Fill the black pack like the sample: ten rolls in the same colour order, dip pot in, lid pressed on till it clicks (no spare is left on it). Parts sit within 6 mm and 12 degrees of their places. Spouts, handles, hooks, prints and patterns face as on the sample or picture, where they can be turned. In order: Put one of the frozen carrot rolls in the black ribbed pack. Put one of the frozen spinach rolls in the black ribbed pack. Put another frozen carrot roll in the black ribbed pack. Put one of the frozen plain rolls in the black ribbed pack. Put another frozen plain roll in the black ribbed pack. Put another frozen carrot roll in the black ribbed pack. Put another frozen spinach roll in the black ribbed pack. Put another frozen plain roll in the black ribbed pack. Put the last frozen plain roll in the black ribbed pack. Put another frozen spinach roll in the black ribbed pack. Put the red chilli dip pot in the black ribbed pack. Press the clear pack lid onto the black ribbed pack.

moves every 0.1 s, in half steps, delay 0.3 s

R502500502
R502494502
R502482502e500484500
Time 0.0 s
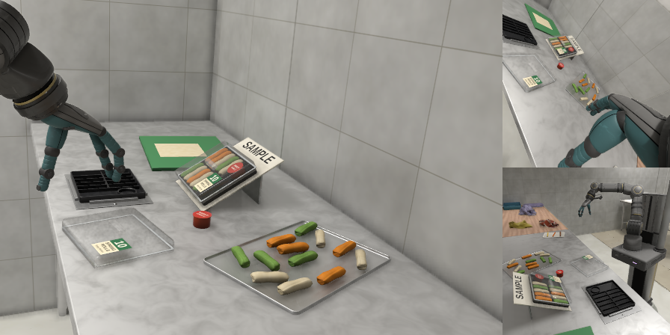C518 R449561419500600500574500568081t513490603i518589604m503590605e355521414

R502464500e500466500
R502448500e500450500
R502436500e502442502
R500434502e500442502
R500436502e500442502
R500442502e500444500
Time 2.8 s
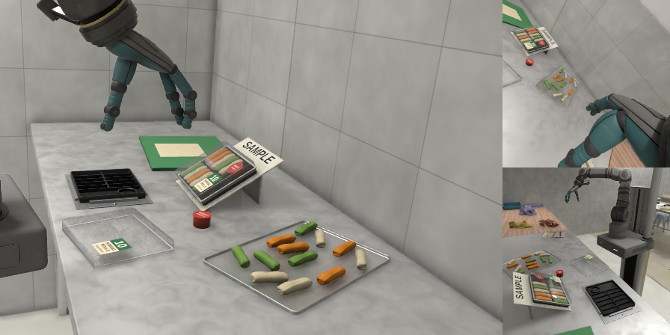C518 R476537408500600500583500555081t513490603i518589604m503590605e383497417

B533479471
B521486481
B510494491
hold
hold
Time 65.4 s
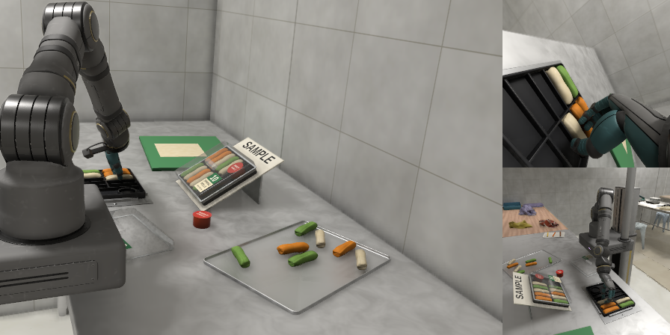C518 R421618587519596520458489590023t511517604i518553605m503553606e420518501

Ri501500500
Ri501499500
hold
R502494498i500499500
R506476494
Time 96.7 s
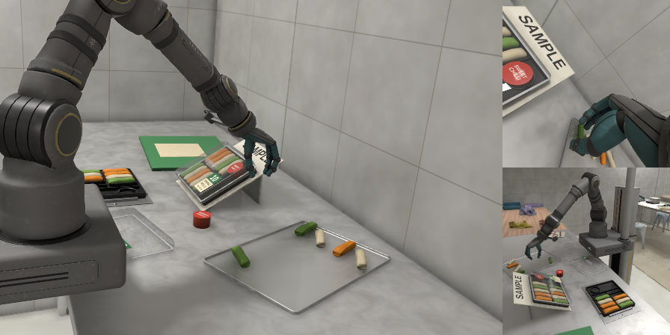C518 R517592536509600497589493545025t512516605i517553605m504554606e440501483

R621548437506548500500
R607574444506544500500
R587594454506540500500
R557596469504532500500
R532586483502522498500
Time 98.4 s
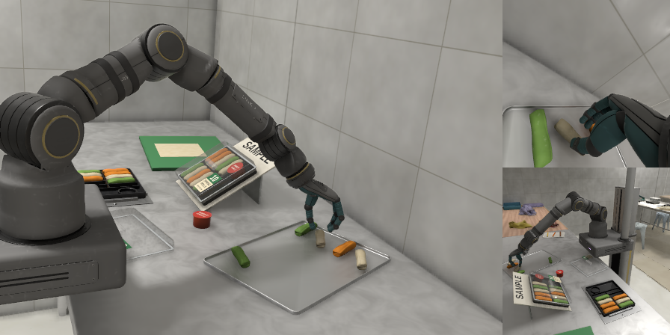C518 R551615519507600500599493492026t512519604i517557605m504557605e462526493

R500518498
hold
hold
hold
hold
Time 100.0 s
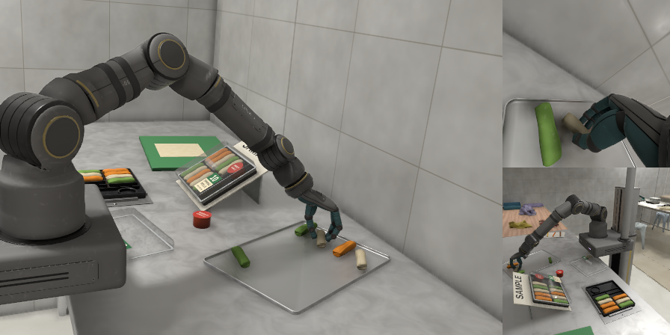C518 R551620519507600499599493490017t512525604i517555606m503555605e462529495

R460412509500484500500
R428406518500472500500
R397416528500464500500
R377438533500458500500
R365460537500454500500
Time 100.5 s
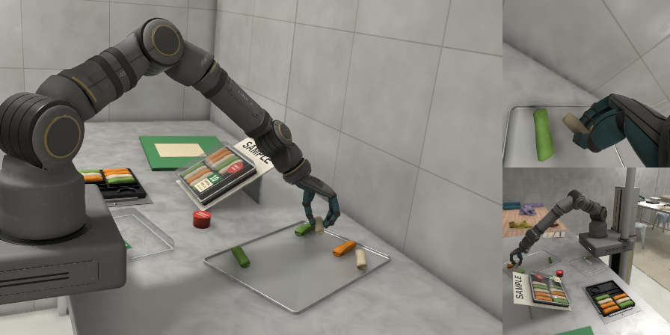C518 R548610520507600500600493494016t512526604i518554605m503554605e460523493

R363476537500450502500
R365488537500448502500
R371494537498448502500
R375500537500448500500
R381500536500448500500
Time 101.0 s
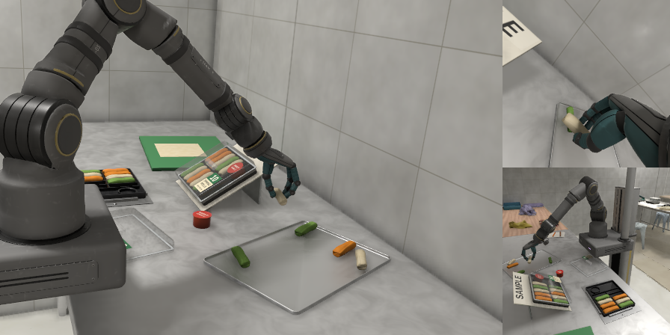C518 R523599527507600502597492524015t512526604i518553605m503554605e443506489

R385500536500448500500
R389500534500448502500
R391500536500448502500
R393500536500448502500e472484477
R393500538500448500500e474488481
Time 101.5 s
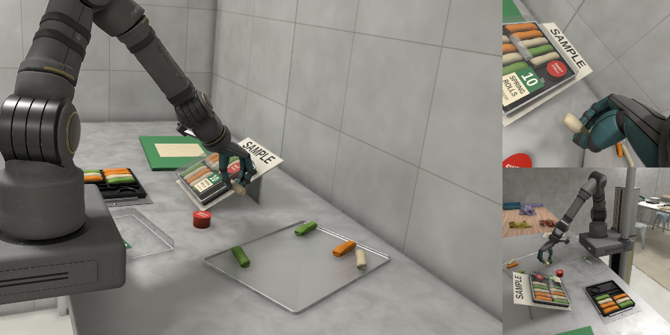C518 R498599535507600505582492557015t512526604i518553605m503554605e430500484

R393500540500450500500
R395500540500450500500
R395498540502448502500
R395500540502448502500
R395498542502448502500
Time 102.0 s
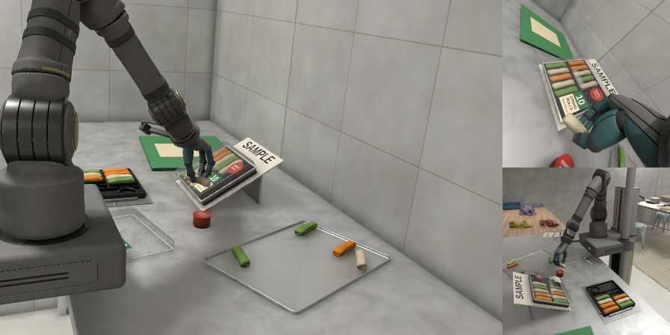C518 R476599542505600506556492582015t512526604i518553605m503554605e425497480

R393500546500448500500
R393498548500448500500
R391500550500448500500e492506512
R387500552500448502500
R381500555500448502500
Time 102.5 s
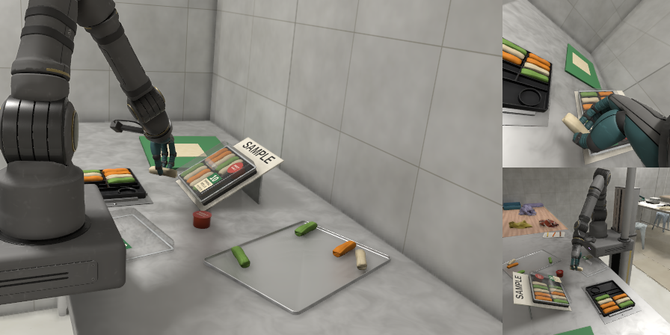C518 R455599551502600508524492597015t512526604i518553605m503554605e424495477

R377504557502448502500
R375510561502450500500
R373524561502452502500
R375540561500456502500e469550559
R393558554500462502500
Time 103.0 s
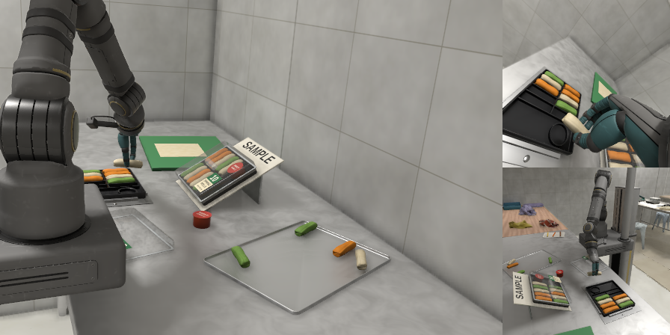C518 R431600562499600508488492599015t512526604i518553605m503554605e422497481

R417574540500470500500
R449578525502480500500
R476570511
R492550504
hold
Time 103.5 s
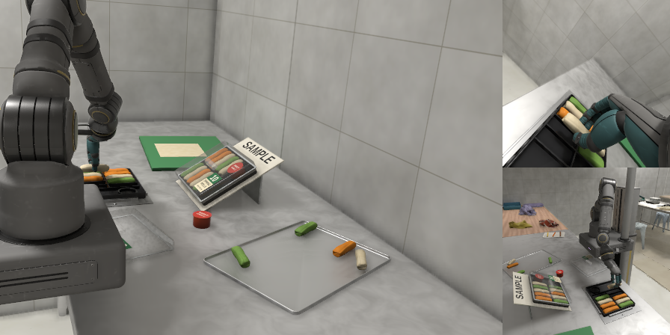C518 R409610572497600507461492592015t512526604i518553605m503554605e417506492

R502510500
hold
hold
hold
hold
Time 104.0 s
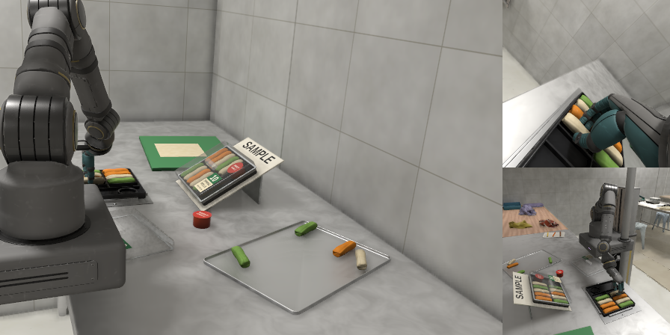C518 R407618573497600508459491591015t512526604i518553605m503553605e415513497

hold
hold
hold
hold
hold
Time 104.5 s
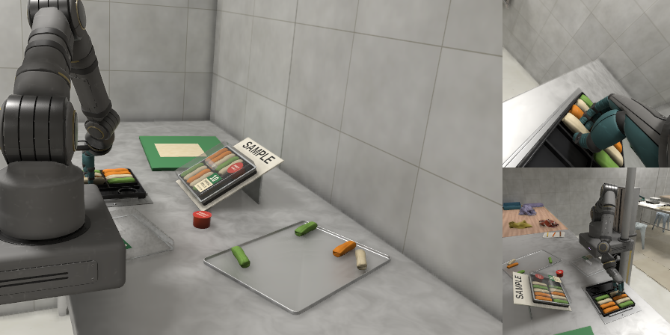C518 R407618574497600508459491591015t512526604i518553605m503553605e415513497

hold
Rt500497500i501500500
Rt500496500m501499500
Rt500496500i500499500
Rt500496500
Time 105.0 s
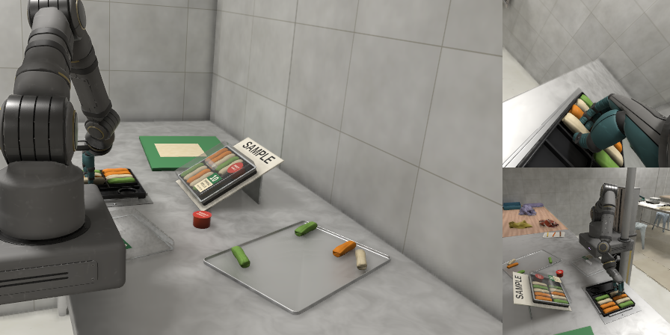C518 R407618574497600508459491591015t512526604i518553605m503553605e415513497

Rt499496500i499500500
Rt499496500i500501500m499500500
Rt499496500m499501501
hold
Rt500499500m500502501
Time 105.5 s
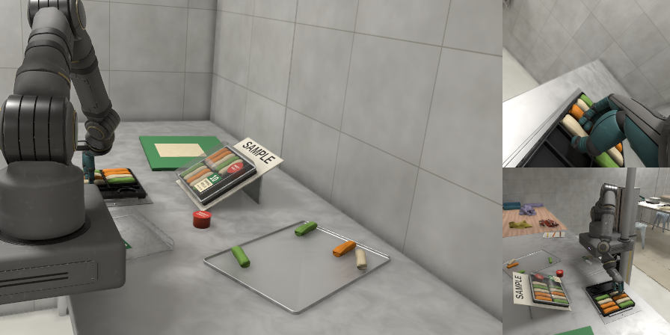C518 R407618574497600508459491591021t512519604i518553605m504552604e415513497

Rm500503501
hold
hold
hold
hold
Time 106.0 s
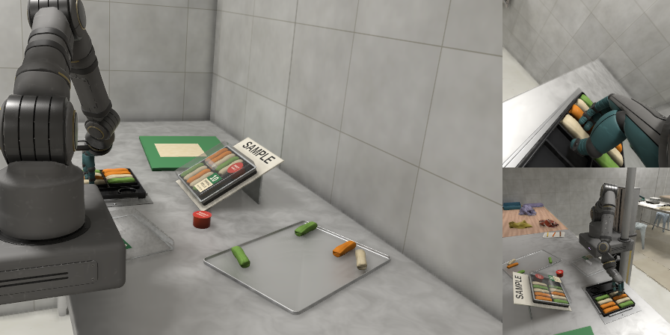C518 R407618574497600508459491591024t511517604i518553605m503553605e415513497

hold
hold
hold
Rm500501500
hold
